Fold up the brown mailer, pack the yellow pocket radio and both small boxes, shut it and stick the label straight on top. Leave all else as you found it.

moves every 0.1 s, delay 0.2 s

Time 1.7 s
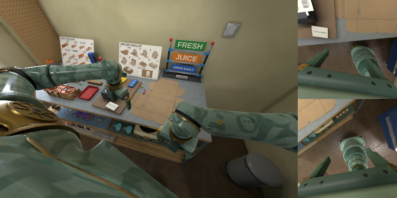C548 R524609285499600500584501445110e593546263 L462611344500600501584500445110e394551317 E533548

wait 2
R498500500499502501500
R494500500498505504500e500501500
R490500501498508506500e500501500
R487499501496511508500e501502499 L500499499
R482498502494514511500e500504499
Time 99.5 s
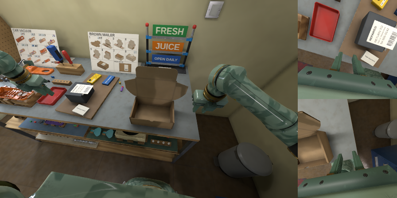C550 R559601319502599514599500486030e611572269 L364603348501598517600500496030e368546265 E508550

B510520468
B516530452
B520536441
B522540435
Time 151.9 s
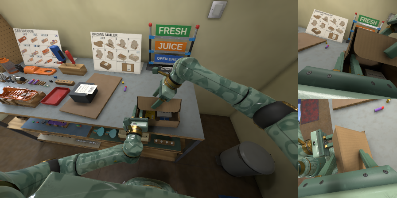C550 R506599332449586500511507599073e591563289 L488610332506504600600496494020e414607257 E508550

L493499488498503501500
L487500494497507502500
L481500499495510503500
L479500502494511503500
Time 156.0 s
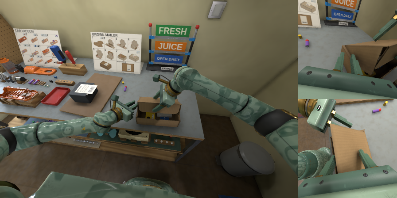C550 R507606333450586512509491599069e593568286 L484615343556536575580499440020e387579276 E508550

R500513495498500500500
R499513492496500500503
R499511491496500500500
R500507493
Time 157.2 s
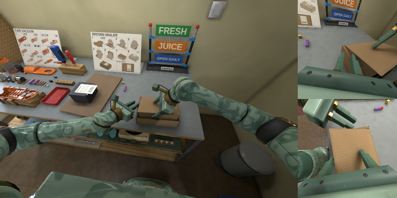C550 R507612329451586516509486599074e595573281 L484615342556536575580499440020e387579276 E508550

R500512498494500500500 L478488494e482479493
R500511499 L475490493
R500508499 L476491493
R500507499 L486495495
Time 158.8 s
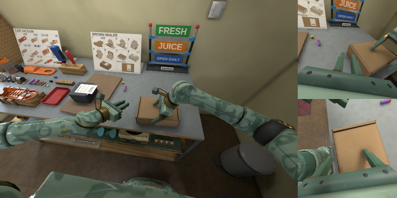C550 R507617327451586511509492599094e594575281 L471610339555537574580500440020e376568270 E508550

R500501499 L481502508506488517500
R500497500 L474502511507483524500
R500494500 L468503512508480529500
R500490500 L466503512507479532500e519521511
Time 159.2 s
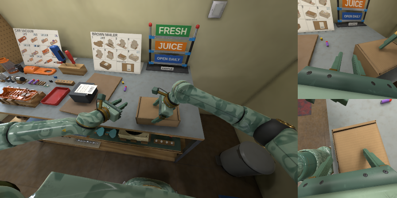C550 R507617326451586510509493599094e594575281 L465610341540541582585517451030e377569270 E508550

R500489499 L466502512506479533500e524524512
R500491500 L466502513503479533500e527526511
R500491500 L466503513500478533500e530528509
R500490500 L466502513498478533500e532526509
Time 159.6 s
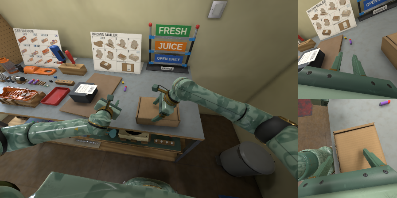C550 R507614326451587509509495599094e594573282 L453611346499540592580555477030e384577275 E508550

R500491500 L466502512495478532500
R500491499 L466502512492478531500
R500491499 L467502512491478530500
R500492500 L472502510491481526500
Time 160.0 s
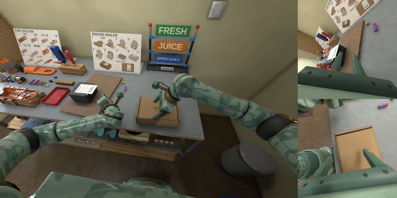C550 R507610327451587509509495599094e595571283 L436613353448529580545589496030e397587278 E508550

R500494500 L478501507492485521500
L487500504495491512500
R500499499
hold
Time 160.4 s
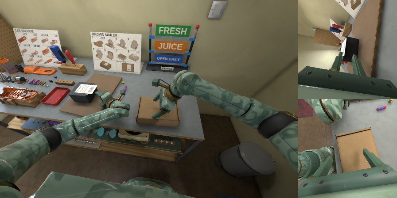C550 R507606327451587509509495599094e595569284 L425613357422515560513599492030e408593282 E508550

hold
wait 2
L492500505
L484500511e491488508
L482500513
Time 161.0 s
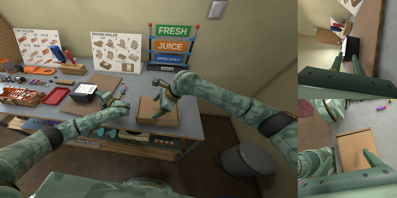C550 R507606326451587509509495599094e595569284 L424613357421515559512599491030e409593282 E508550

L483500513
L483500512
L484500511
L490499507
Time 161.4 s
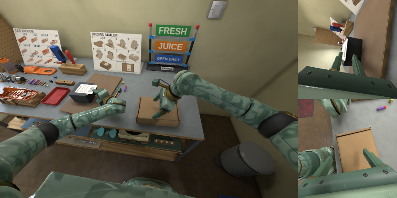C550 R507607327451587509509495599094e595569284 L417614363421514559512599492030e406589285 E508550

L496499502
hold
hold
hold
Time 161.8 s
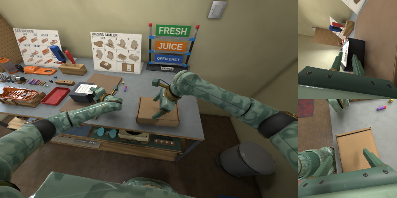C550 R507607326451587509509495599094e595569284 L413614366421514560512599491030e404586286 E508550

hold
hold
L501499499
hold
L500500499
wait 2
L500499499500500501470
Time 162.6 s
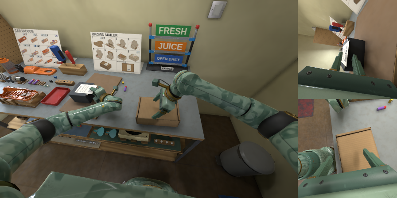C550 R507607327451587509509495599094e595569284 L413614366421515560512599491030e404586286 E508550

hold
hold
L500500500
hold
hold
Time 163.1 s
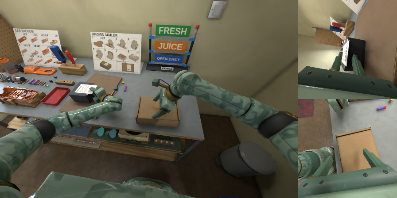C550 R507607327451587509509495599094e595569284 L413614366421514560511599491030e404586286 E508550

hold
hold
L501504499498500498500
hold
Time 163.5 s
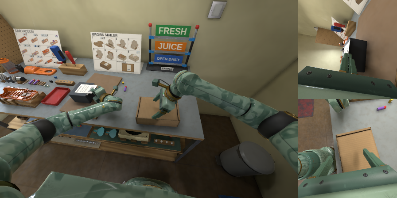C550 R507607327451587509509495599094e595569284 L413613366421512560510599493001e404586287 E508550

hold
L499499499
L497494500
L495487500
L493482501
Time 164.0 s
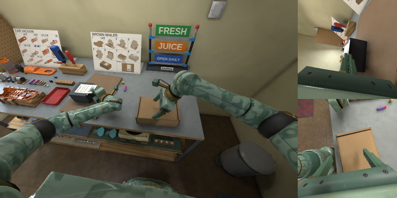C550 R507607327451587509509495599094e595569284 L413613366421512560510599493001e403586286 E508550

L493479501e489489502
L493477501
L491474501
L489470501
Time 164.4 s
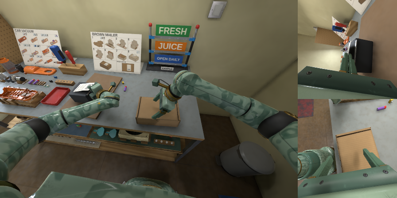C550 R507606326451587509509495599094e595569284 L410605366421514559511599492000e400583286 E508550

L488468501
L487468501
L488473501e488485500
L491478501
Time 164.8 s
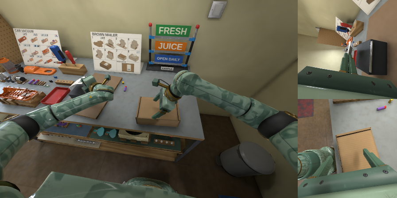C550 R507606326451587509509495599094e595569284 L406593367421514559511599491000e395578286 E508550

L495487501
hold
hold
hold
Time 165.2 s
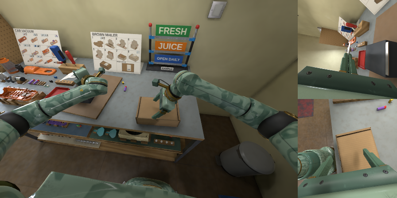C550 R507607327451587509509495599094e595569284 L402584367421514559511599491000e391574286 E508550

R504498502500500500460 L517502493500507500500
R509497505500500500460 L536504487500514499500
R513497507499500500460 L550505482499520499500e496502495
R514497508499500500460 L558506480499523499500e497501497
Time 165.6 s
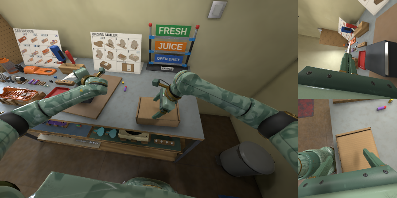C550 R507607327451587509509495599094e595569284 L402584367422514560511599491000e390574285 E508550

R515497509499500500460 L561507478499524499500e500502499
R516496510500500500477 L563507478498525499500e503502502
R516496509500500500500 L563507478498526499500e505501504
R515497509499500500500 L563507478499526499500e507501506
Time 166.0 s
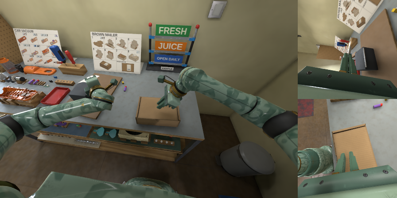C550 R513605330451587508509496600012e598567283 L428587358448516584509599486000e390575284 E508550

R515497509 L562507478499525499500e510500509
R515497509499500500500 L562507479498525500500e512499512
R515497509 L562507479498525500500e513499513
R515497509499500500500 L561507479498525500500e515498514
